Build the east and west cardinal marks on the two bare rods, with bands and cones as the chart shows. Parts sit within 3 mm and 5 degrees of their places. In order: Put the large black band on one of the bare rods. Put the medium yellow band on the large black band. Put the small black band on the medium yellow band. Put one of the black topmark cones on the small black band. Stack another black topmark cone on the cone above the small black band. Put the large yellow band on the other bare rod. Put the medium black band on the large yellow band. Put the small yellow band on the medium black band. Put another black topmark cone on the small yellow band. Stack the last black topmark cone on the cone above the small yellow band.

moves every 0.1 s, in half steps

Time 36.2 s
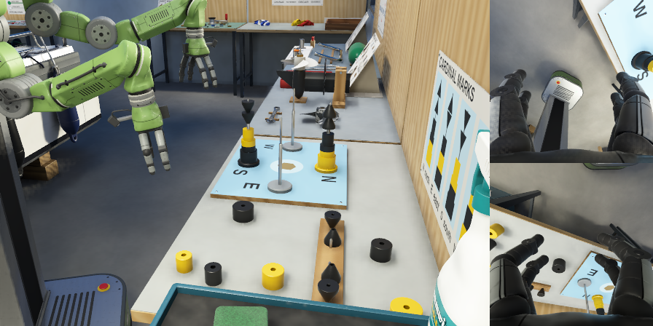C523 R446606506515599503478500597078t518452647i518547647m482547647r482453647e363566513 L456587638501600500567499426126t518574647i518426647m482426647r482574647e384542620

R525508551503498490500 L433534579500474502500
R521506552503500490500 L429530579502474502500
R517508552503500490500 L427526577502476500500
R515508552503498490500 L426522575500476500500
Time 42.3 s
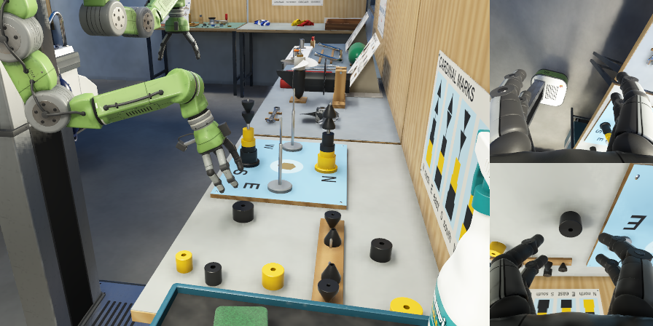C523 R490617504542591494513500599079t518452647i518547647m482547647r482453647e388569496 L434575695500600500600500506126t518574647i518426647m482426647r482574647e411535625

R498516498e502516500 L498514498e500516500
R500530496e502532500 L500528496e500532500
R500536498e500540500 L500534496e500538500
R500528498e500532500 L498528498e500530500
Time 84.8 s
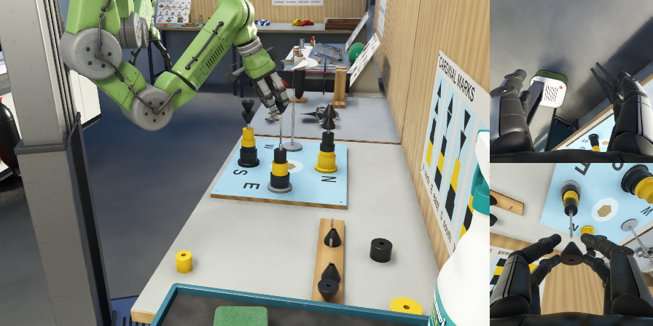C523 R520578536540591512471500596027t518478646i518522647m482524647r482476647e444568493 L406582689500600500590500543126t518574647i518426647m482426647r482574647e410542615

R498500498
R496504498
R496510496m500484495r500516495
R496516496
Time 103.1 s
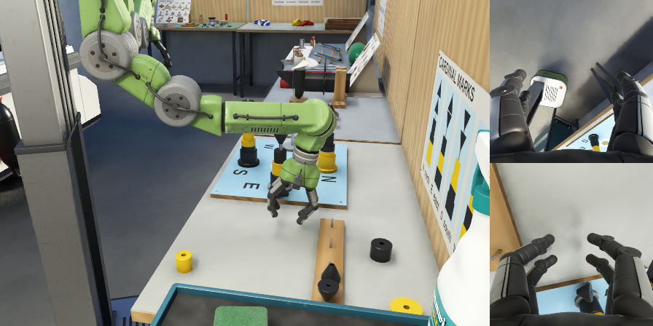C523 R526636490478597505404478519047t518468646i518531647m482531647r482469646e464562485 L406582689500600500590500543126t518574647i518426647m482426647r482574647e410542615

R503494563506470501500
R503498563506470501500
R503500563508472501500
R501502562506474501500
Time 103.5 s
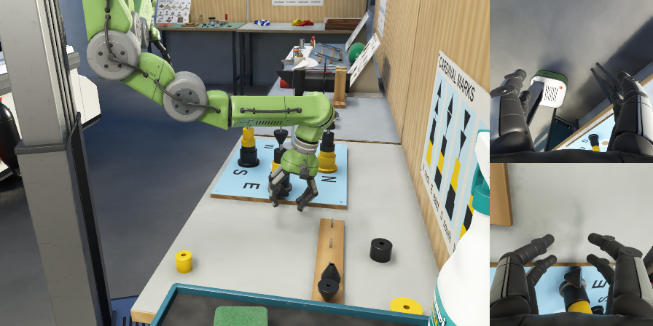C523 R527635506476597504403477494049t518468646i518532647m482532647r482468646e467561490 L406582689500600500590500543126t518574647i518426647m482426647r482574647e410542615

R499500562504480498500
R496504558502488498500
R493508551498496500500
R494510536
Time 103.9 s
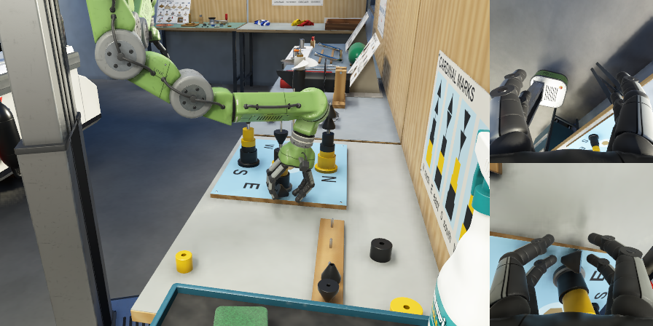C523 R526637518476597502404477487049t518468646i518532647m482532647r482468646e469561495 L406582689500600500590500543126t518574647i518426647m482426647r482574647e410542615

R496512520
R497508508
hold
hold
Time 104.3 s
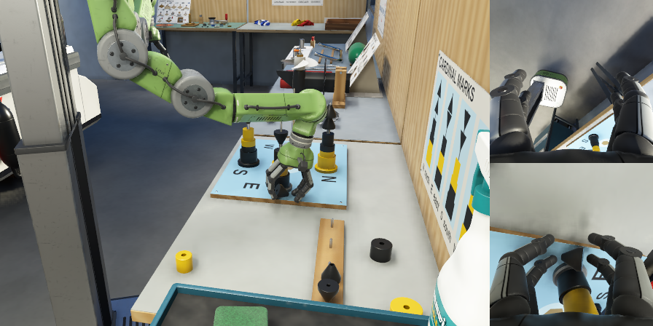C523 R526638520477597502404477487048t519468646i518532647m482532647r482468646e469561496 L406582689500600500590500543126t518574647i518426647m482426647r482574647e410542615

Rt500499501r500499501
Rt500502501i500497500m500497500r500502501
Rt500508501i500491500m500491500r500508501
Rt500505500i500495500m500495500r500505500
Rt500506500i500495500m500495500r500505500
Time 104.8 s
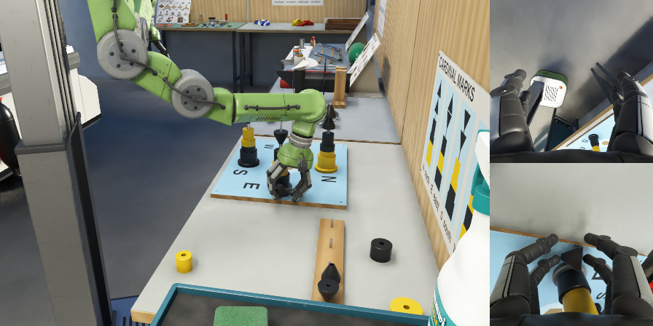C523 R526638520477597502404477487037t519474647i518526647m482526647r482474647e469561496 L406582689500600500590500543126t518574647i518426647m482426647r482574647e410542615

Rt500503499
Rt500513496i500483495m500483495r500517495
Rt500522491i500469487m500469487r500531487
Rt500522490i500469485m500466484r500534484
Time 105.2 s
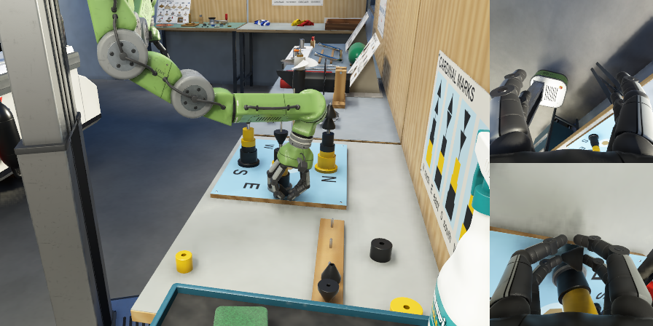C523 R526638520476597502404477487008t519487643i518511642m482523646r482477646e469561496 L406582689500600500590500543126t518574647i518426647m482426647r482574647e410542615

Rt500491504i500511505m500499501r500501501
Ri500518508
Rt500487505
Ri500508502r500503500
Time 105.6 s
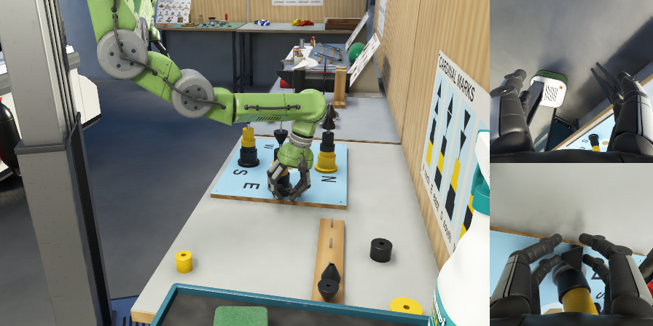C523 R526638520476597502404477487024t519480647i518519646m482524647r482475647e469561496 L406582689500600500590500543126t518574647i518426647m482426647r482574647e410542615

Rm500497500
R498500496r500504499
R499492492m500496500r500505499
R498486482
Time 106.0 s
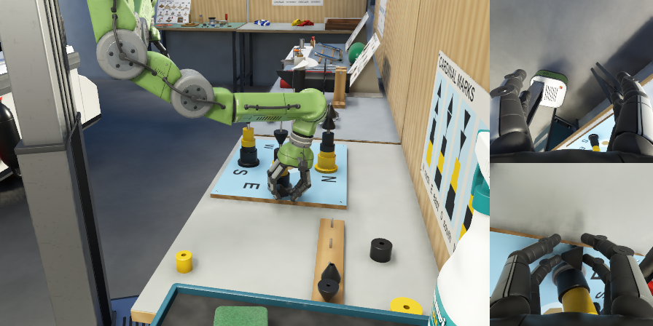C523 R526637519476597502404477487028t519478647i518522647m482524647r482476647e469561496 L406582689500600500590500543126t518574647i518426647m482426647r482574647e410542615

R498486464498506498500m500495499r500505499
R498492445496516500500r500505499e488496481 Le500502500
R497496433496524500500m500494499r500506499
R500498428496528500500r500506498
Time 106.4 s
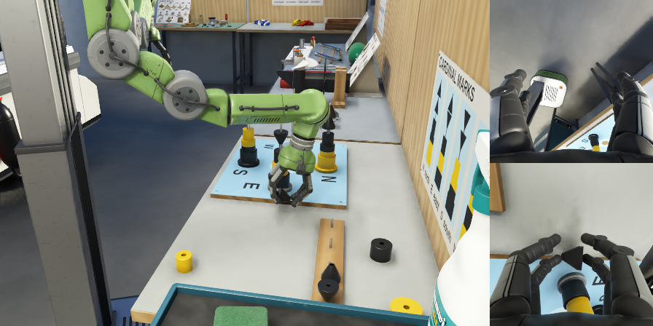C523 R526635509477597503403477498028t519478647i518522647m482524648r482476647e466561492 L406582689500600500590500543126t518574647i518426647m482426647r482574647e410543615

R498500425496530502500m500494498
R500498426496532502500m500493498r500507498
R498498427496530502500
R497502429496526500500m500493498
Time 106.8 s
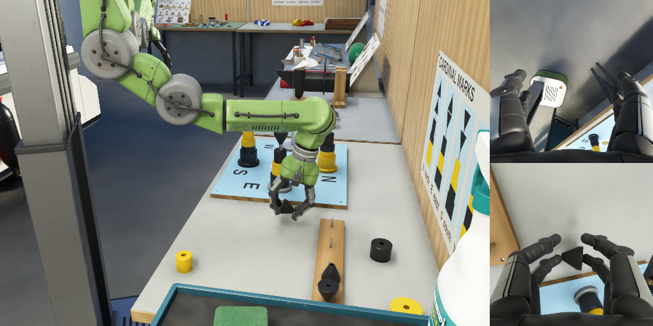C523 R526635492477597506406477523028t519478647i518522647m482524647r482476647e464562486 L406582689500600500590500543126t518574647i518426647m482426647r482574647e410543615

R498514441496516500500m500492498r500508498
R497524455m500492497
R499526476
R499522490m500492497
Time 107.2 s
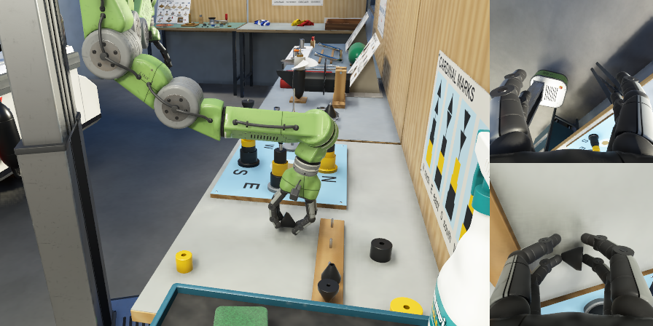C523 R526640484477597506407477528028t519478647i518522647m482523647r482476647e465563483 L406582689500600500590500543126t518574647i518426647m482426647r482574647e410543615

R500512496r500509497
Rm500491497
Rm500491498r500509497
hold
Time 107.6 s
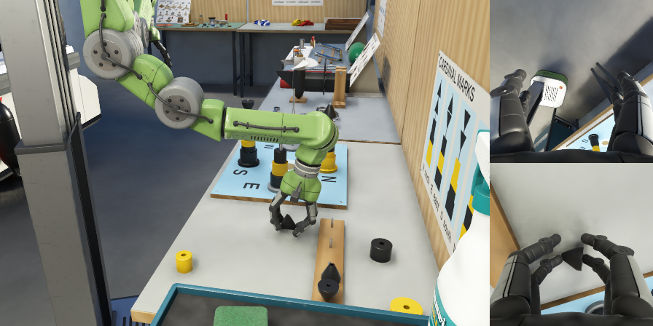C523 R526641484478597506407477528028t519478647i518522647m482524646r482478646e465563483 L406582689500600500590500543126t518574647i518426647m482426647r482574647e410543615

Rm500490498r500508498
hold
Rm500490498
Rt500497500i500503500m500493498r500503500
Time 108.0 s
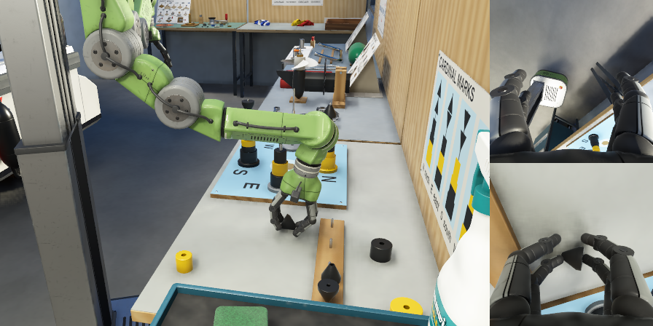C523 R526641484478597506407477528028t519478647i518522647m482524647r482479645e465563483 L406582689500600500590500543126t518574647i518426647m482426647r482574647e410543615

R496502500t500491500i500509500m500499498r500496500
Rt500486500i500514500m500506499r500488501
Rt500487500i500514500m500512499r500482501
Rm500513500r500483501
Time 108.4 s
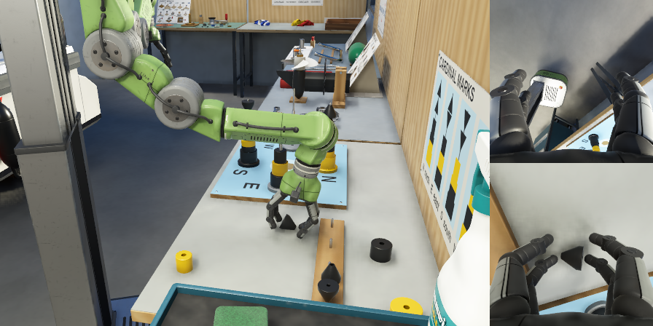C523 R526641484478597505407477528054t519466646i518536647m482531646r482467646e465563483 L406582689500600500590500543126t518574647i518426647m482426647r482574647e410543615

Rt500493500m500510501r500491500
Rt500495500r500494500
Rt500495500
hold
R498500498r500496501
R498496498r500496501
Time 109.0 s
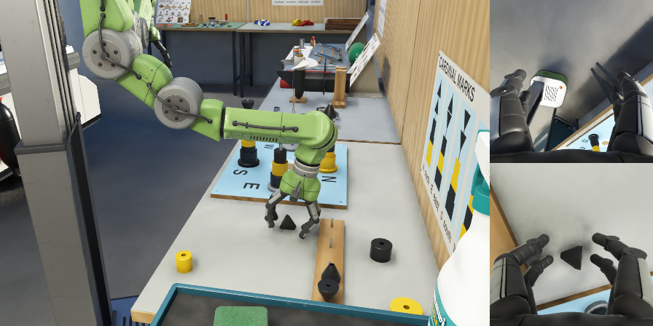C523 R526641484478597505407477528062t519460646i518538647m482538647r482462646e465563483 L406582689500600500590500543126t518574647i518426647m482426647r482574647e410543615

R500482498t499498501r500496501
R500466498t500501500
R498460498498508500500t500502500r500501500
R496462500496518500500t500503500r500502500
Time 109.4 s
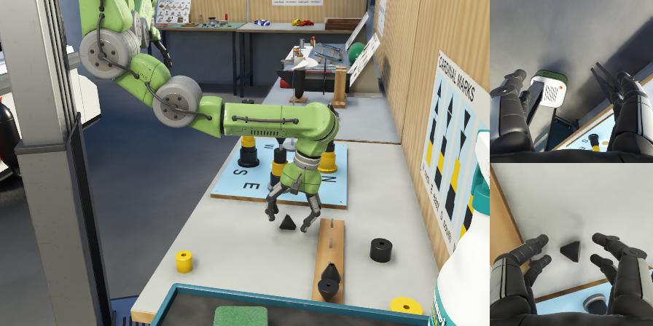C523 R526635484478597505407478530063t518460647i518538647m482538647r482459647e464562483 L406582689500600500590500543126t518574647i518426647m482426647r482574647e410543615

R498472500494526499500
R500482500494530499500t500501500r500502500
R500490500494532499500
R500492500492534499500
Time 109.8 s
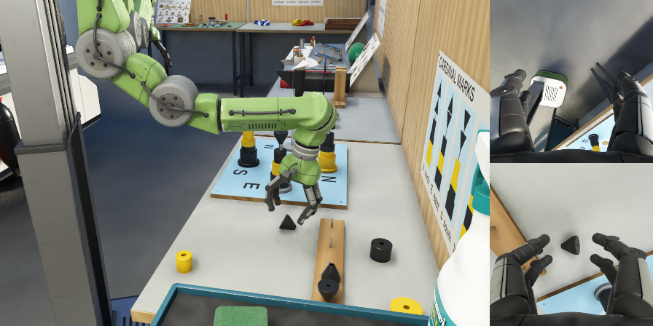C523 R526631484481598505416481550061t518461647i518538647m482538647r482461647e462562484 L406582689500600500590500543126t518574647i518426647m482426647r482574647e410543615

R498494502492534499500
R498494502492534501500
R500494500492534501500
R502494500494534501500
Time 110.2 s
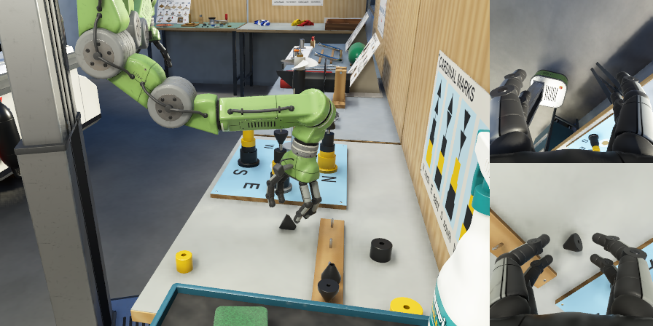C523 R526630485481598504429484569061t518461647i518538647m482538647r482461647e461563484 L406582689500600500590500543126t518574647i518426647m482426647r482574647e410543615

R500496502494534501500
R500496502492534501500
R500496502492534503500
R502496502494534503500
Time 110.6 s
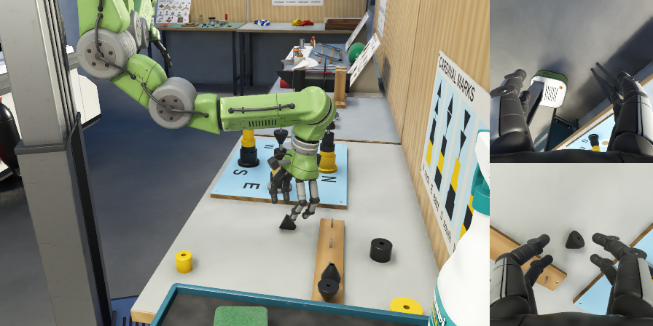C523 R527629485481598503450488586061t518461647i518538647m482538647r482461647e462563484 L406582689500600500590500543126t518574647i518426647m482426647r482574647e410543615

R502496502494534503500
R502496500494534503500
R500498500495534506500
R500498500495534506500
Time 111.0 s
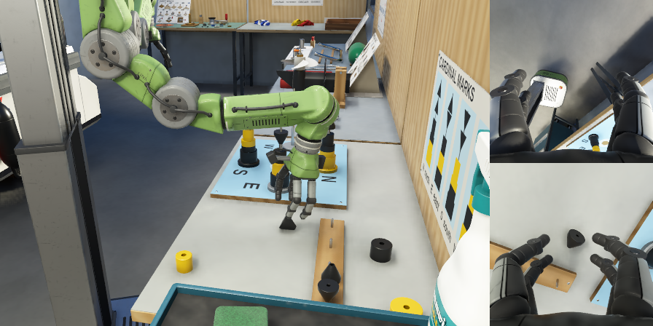C523 R527628486479598503477492597061t518461647i518538647m482538647r482461647e464563484 L406582689500600500590500543126t518574647i518426647m482426647r482574647e410543615

R502498502495534506500
R502500502495534506500
R502498502495534506500
R500498502495534506500
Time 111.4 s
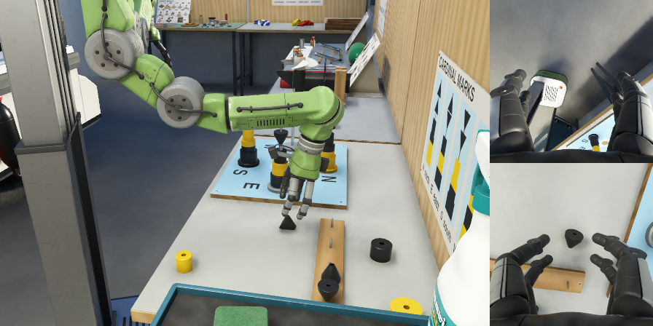C523 R528628487476597505503495600061t518461647i518538647m482538647r482461647e466563484 L406582689500600500590500543126t518574647i518426647m482426647r482574647e410543615

R500498500495534508500
R500498500497534508500
R500500500497530506500
R500500500498522504500
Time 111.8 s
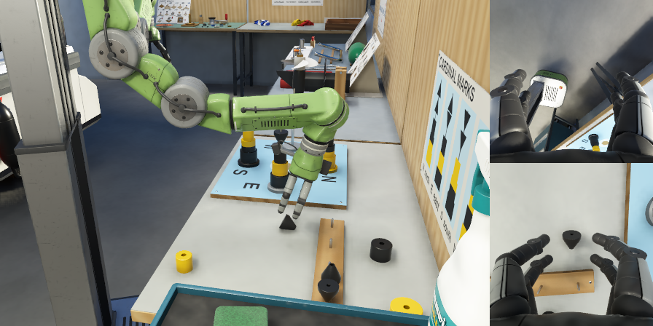C523 R528628488473596508525499597061t518461647i518538647m482538647r482461647e468563484 L406582689500600500590500543126t518574647i518426647m482426647r482574647e410543615

R500498500500512502500
hold
R498500498
R498500498500500500500
R498502498
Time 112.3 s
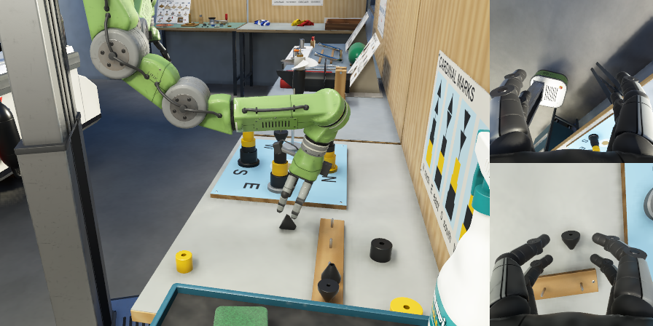C523 R528628488472595510533500594061t518461647i518538647m482538647r482461647e469563484 L406582689500600500590500543126t518574647i518426647m482426647r482574647e410543615

R500516498500496500500
R500534498500494500500
R498544498
R498546498
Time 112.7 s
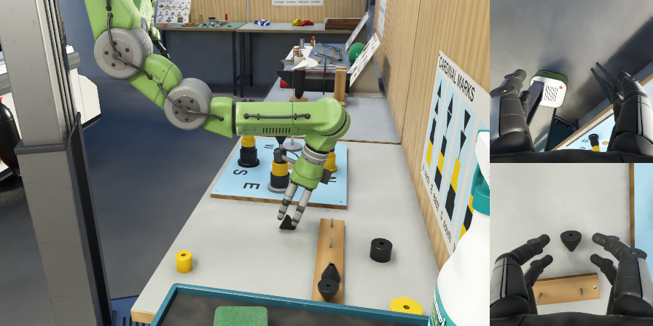C523 R528634488471595509530500595061t518461647i518538647m482538647r482461647e470564484 L406582689500600500590500543126t518574647i518426647m482426647r482574647e410543615

R498542498
R498534498
R498518500
hold
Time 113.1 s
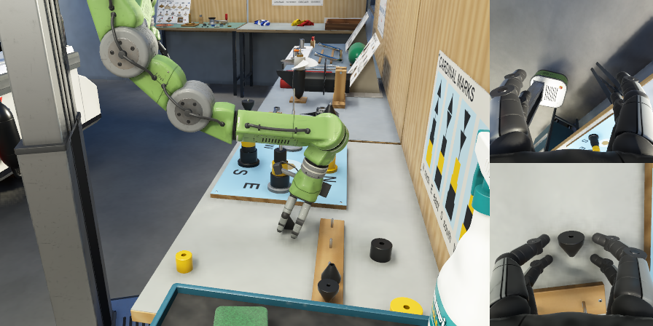C523 R528641488471595509531500595061t518461647i518538647m482538647r482461647e471565484 L406582689500600500590500543126t518574647i518426647m482426647r482574647e410543615

hold
R498500498t500503500i500497500m500497500r500503500
Rt500508500i500492500m500492500r500508500
Rt500512500i500488500m500488500r500512500
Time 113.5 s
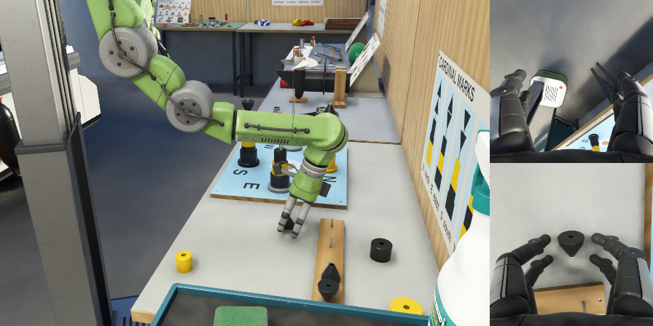C523 R528641488472595509531500595059t518463647i518537647m482537647r482462647e471565484 L406582689500600500590500543126t518574647i518426647m482426647r482574647e410543615

Rt500512500i500488500m500488500r500512500
Rt500505500i500494500m500495500r500512500
Rt500505500i500495500m500495500r500506500
Rt500501500i500498500m500499500r500502500
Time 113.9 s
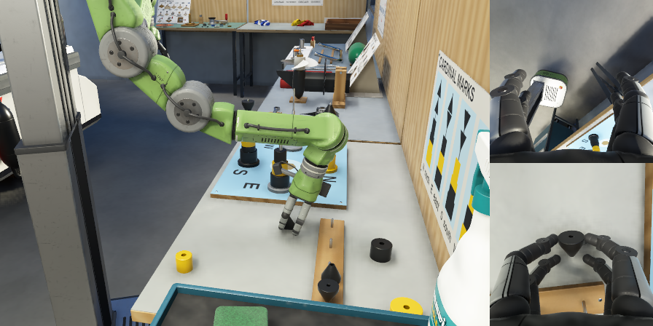C523 R528641488472596509531500595036t518475647i518526647m482526647r482475647e471565484 L406582689500600500590500543126t518574647i518426647m482426647r482574647e410543615

Rt500512496i500484495m500484495r500514495
R498496500t500521492i500470488m500472488r500528488
R498476498t500521491i500469487m500473488r500527488
R500458498500500498500t500513496i500480493m500494498r500506498
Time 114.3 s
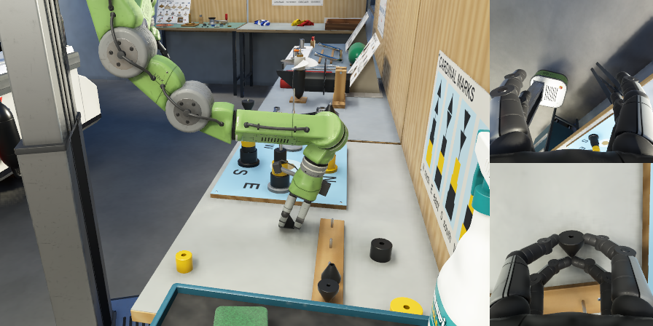C523 R528639488472595509531500595031t518477646i518524646m482506639r482494640e470565484 L406582689500600500590500543126t518574647i518426647m482426647r482574647e410543615

R498464498497502488500t500506498i500490497m500509504r500490504
R494480497492506479500i500491497m500510504r500490504
R492490499489508473500t500505499i500492498m500509504r500491504
R494494499487508468500t500503500i500495499m500508503r500492503
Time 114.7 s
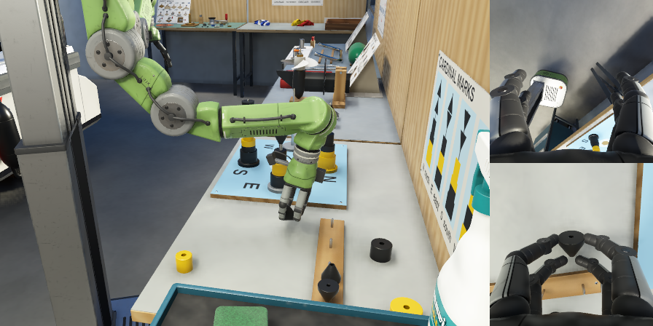C523 R528634487486599505534500594033t518476646i518525646m482514644r482485644e460568485 L406582689500600500590500543126t518574647i518426647m482426647r482574647e410543615

R494498497487508466500t500505499i500493498m500503501r500497501
R494498497487510466500
R494498497487510466500t500507498i500491498m500498499r500502499
R494496497485510468500t500508498i500490497m500497499r500503499
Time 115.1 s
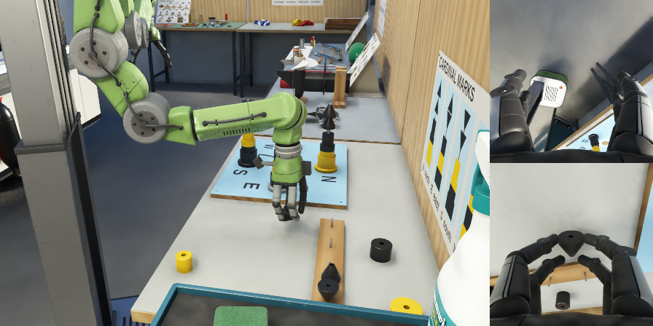C523 R528634487511599495541500591033t518476647i518524646m482517645r482482645e444572485 L406582689500600500590500543126t518574647i518426647m482426647r482574647e410543615

R494496499485508468500t500509497i500487496m500495498r500505498
R494498499483508468500t500508497i500489497m500497499r500502499
R494498497483508468500i500488496r500502499
R494496497483508468500t500509498i500487497m500499500r500502500
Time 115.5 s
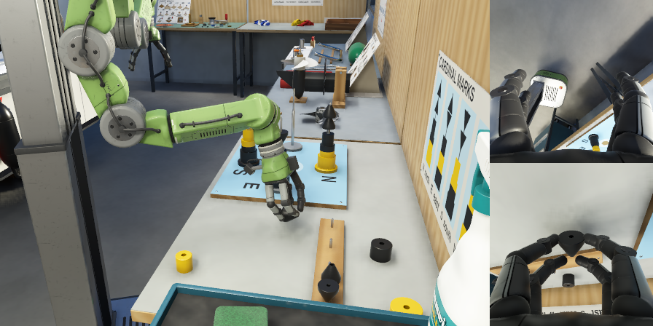C523 R528633487533593482546501589032t518476646i518524646m482513643r482485643e431574485 L406582689500600500590500543126t518574647i518426647m482426647r482574647e410543615

R494498497483510468500t500510497i500485496m500497499r500504499
R494498497483510468500t500511496i500484495m500496498
R496498498483508468500t500510496i500485495m500498499r500501499
R494500499481508470500t500508497i500487496m500501500r500498500
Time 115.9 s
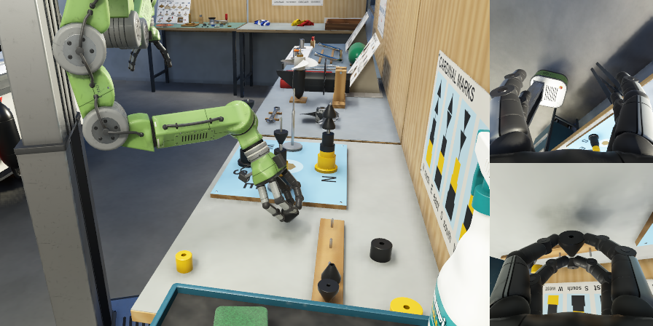C523 R527632486549582470552500585032t518477646i518524646m482511642r482489643e423574482 L406582689500600500590500543126t518574647i518426647m482426647r482574647e410543615

R496498500481508470500t500506498i500490497m500505502r500495501
R496498498481510470500t500507498m500504502r500496501
R496500498481510472500t500505499i500493498m500506502r500495502
R496502498481510474500t500506499i500492498m500502501r500498501
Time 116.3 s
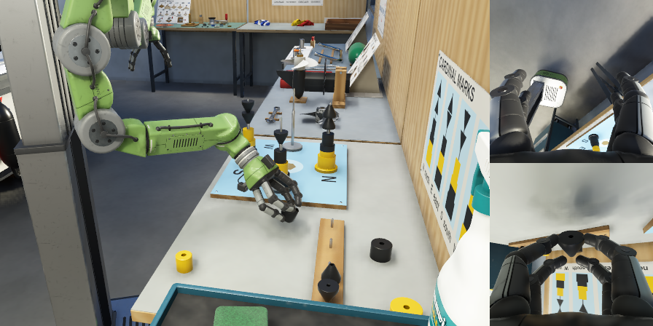C523 R527631486564561454558500581033t518476646i518524646m482515644r482484644e421575479 L406582689500600500590500543126t518574647i518426647m482426647r482574647e410543615

R498512498486508480500t500507498i500491497
R498524498493506489500t500509498i500489497m500497499r500502499
R500532498r500502500
R498534498t500508498m500498500
